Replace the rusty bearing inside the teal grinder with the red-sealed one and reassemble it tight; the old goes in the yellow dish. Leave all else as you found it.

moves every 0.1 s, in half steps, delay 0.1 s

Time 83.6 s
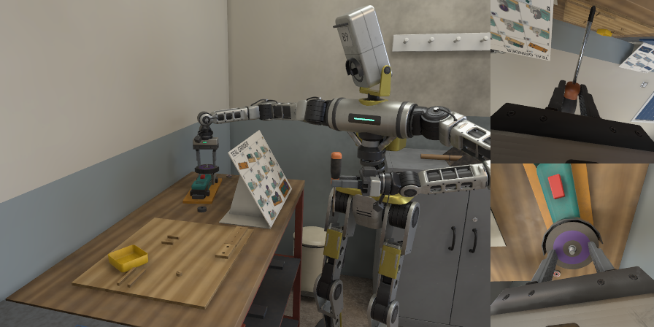C516 R451625683500600500400500507060e521565699 L561594530401500515485501401026e684577506

R502498516e503508502
hold
hold
hold
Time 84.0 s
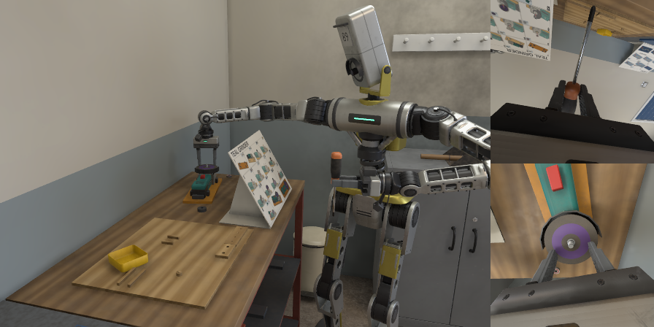C516 R451625685500600500400500507060e522566699 L561594530401500515485500401026e684577506

R499498502500498500540
R499498502500498500540
R499500502500500500536
R500504500
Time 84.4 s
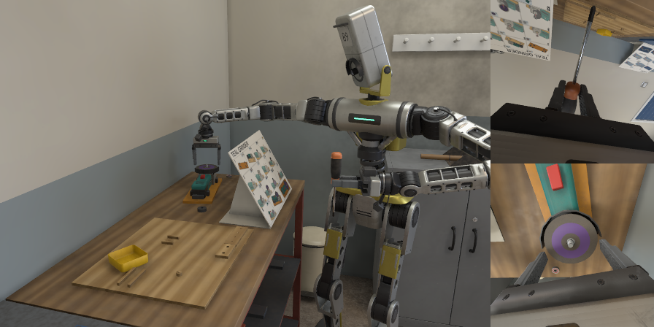C516 R451625686500600500400500507110e522566699 L561594530401500515485501401026e684577506

R500508500
R500512500
R500514500
R500512500
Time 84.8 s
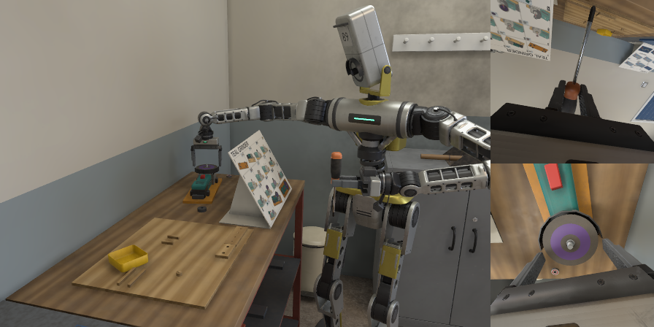C516 R451627685500600500400500507110e521565699 L561594530401500515485501401026e684577506

hold
hold
hold
R500500500500500500485
hold
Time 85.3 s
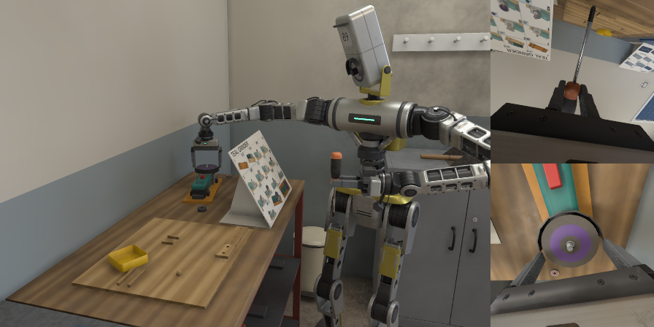C516 R451628685500600500400500507105e521565699 L561594530401500515485501401026e684577506

hold
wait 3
R500500500500500500460
R500500500500500500460
R500500500500500500460
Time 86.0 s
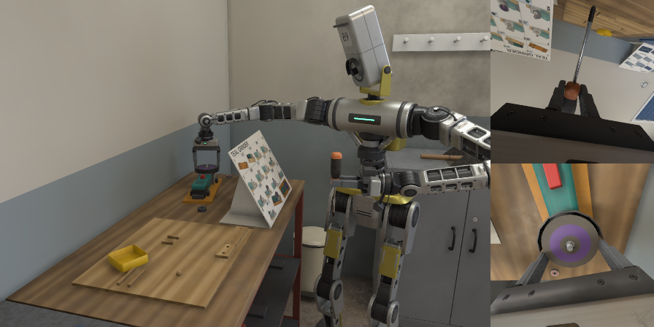C516 R451628685500600500400500507092e521565699 L561594530401500515485501401026e684577506

R500500500500500500490
R500492500500500500490
R500476500500500500490
R506464502
R517458504
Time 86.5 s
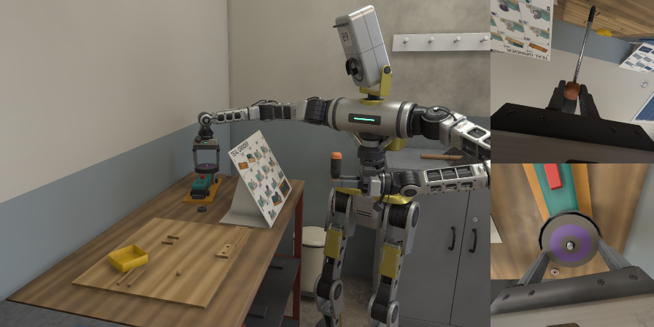C516 R451624685500600500400500507092e522565699 L561594530401500515485501401026e684577506

R541466510
R575484521e566522541
R601496528e592528549
R610500529e605526545
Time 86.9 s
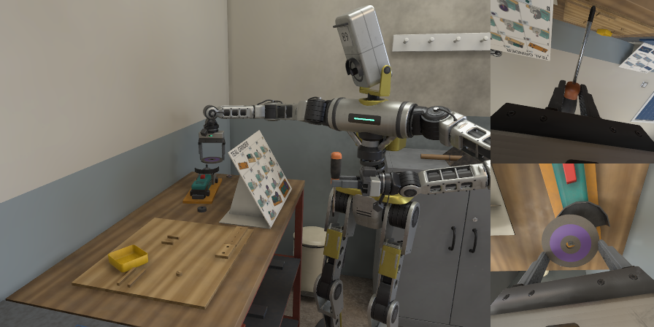C516 R463619689500600500400500507092e536569707 L561594530401500515485501401026e684577506

R608510528e604522535
R602530526e599520524
R581558519e584520514
R552586512e553524504
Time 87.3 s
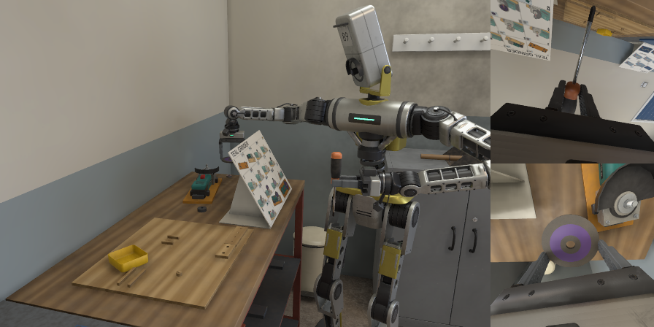C516 R485623695500600500400500507092e556574713 L561594530401500515485500401026e684577506

R523594505e522514500
R506586502e499492502
R502568501e486478503
R502548501e489482502
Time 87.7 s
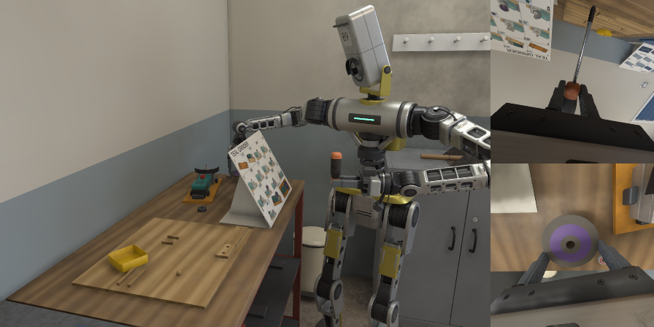C516 R490641696500600500400500507092e559575713 L561594530401500515485501401026e684577506

R502528501
hold
hold
hold
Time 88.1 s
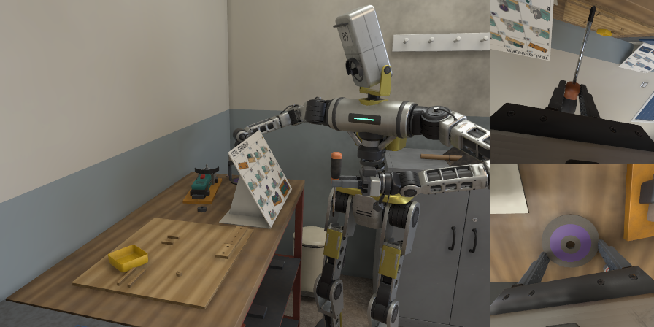C516 R490648696500600500400500507092e557573714 L561594530401500515485501401026e684577506

R500500500
R500500500500500500518
hold
hold
hold
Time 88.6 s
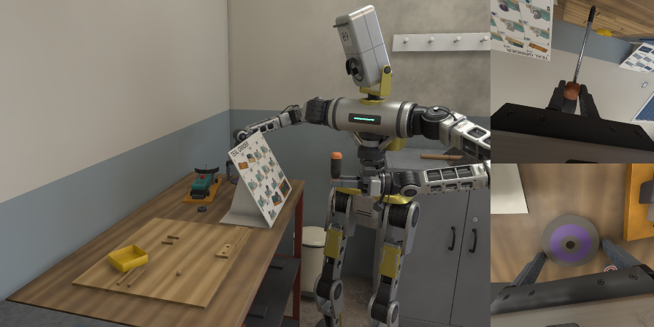C516 R490648696500600500400500507110e557573713 L561594530401500515485501401026e684577506

R500498500
R500480500
R500454500
R500428500e513478506
R498412499e507476504
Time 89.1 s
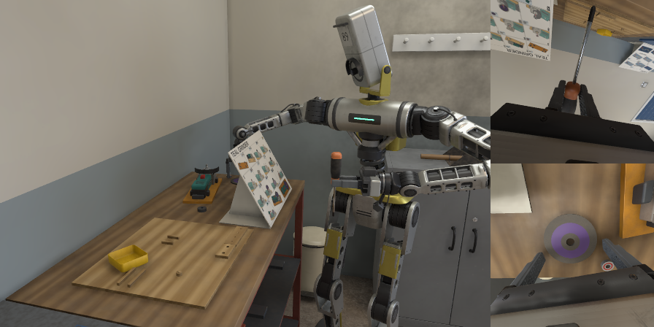C516 R490641696500600500400500507110e558569714 L561594530401500515485501401026e684577506

R487400494e493472503
R469400489e472476499
R439424479e437482490
R413454469e411488480
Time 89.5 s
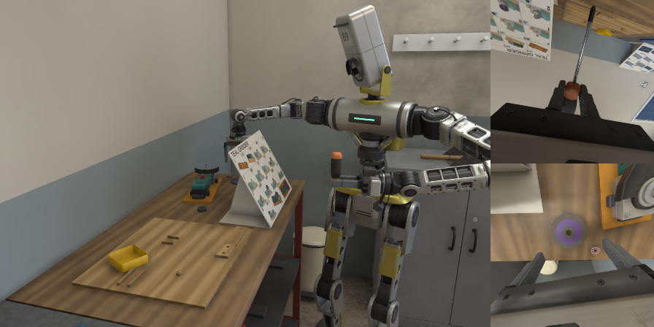C516 R485620694500600500400500507110e552564714 L561594530401500515485500401026e684577506

R395480462e392488467
R393494463e392490457
R402500467e404492454
R414500470e424494455
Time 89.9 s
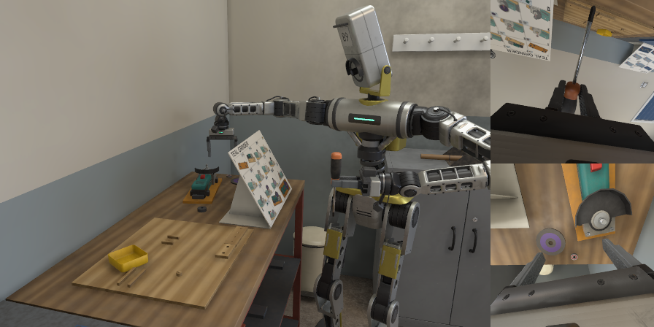C516 R466616688501600500400501507110e535563708 L561594530401500515485501401026e684577506

R435500479
R457500486
R477500495
hold
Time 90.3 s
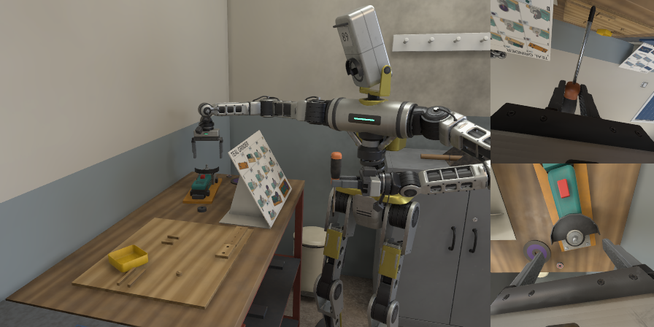C516 R451616682501600500400501507110e521561699 L561594530401500515485501401026e684577506

hold
hold
R500518500500500500460
R498534499500500500460
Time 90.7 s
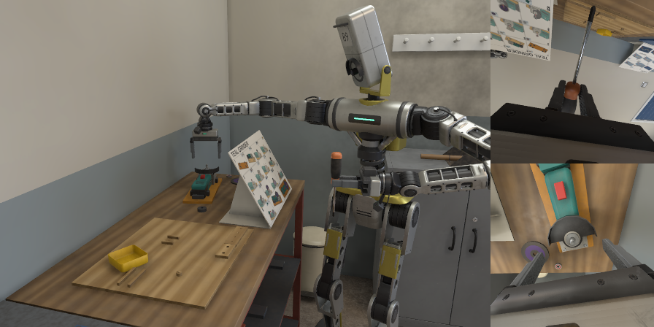C516 R451617682500600500400500507105e521561699 L561594530401500515485501401026e684577506

R498546499499500502460
R500550500501500503472 L500500500
R502542501
R500530500
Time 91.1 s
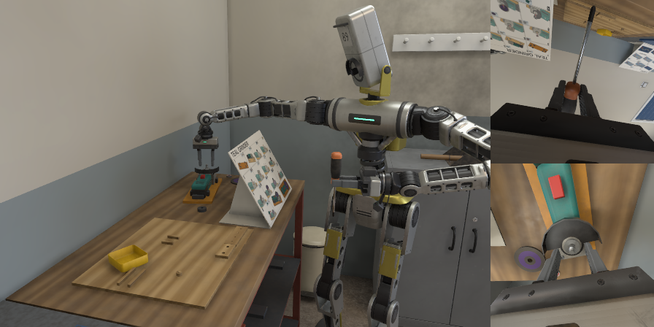C516 R451627682499600500400499507046e520561698 L561594530401500515485500401026e684577506

R500516500
hold
hold
hold
R500500500500500500460
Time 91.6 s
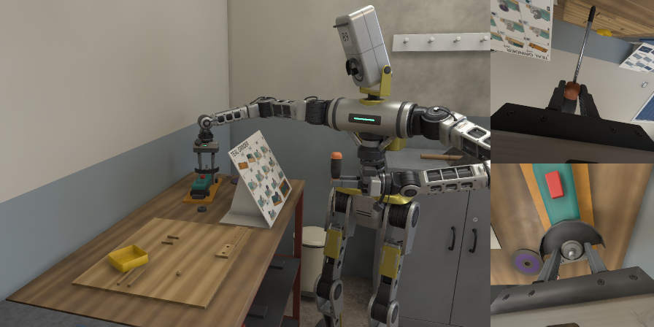C516 R451629682499600500400499507046e520561698 L561594530401500515485501401026e684577506

R500500500500500500460
R500500500500500500462
hold
R500492500
R500476500
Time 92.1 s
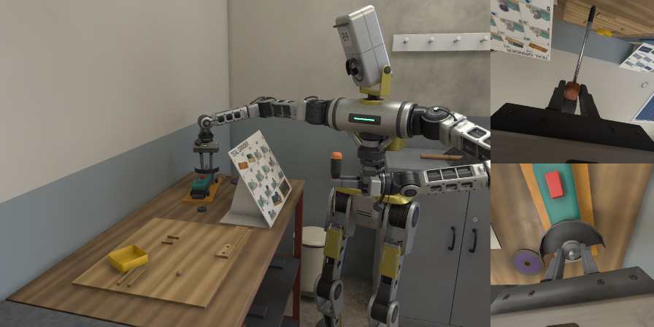C516 R451629682499600500400499507029e520561698 L561594530401500515485501401026e684577506

R504460498500498500500
R512452493500494500500
R538460482500480500500e531506523
R574480467500460500500e551510536
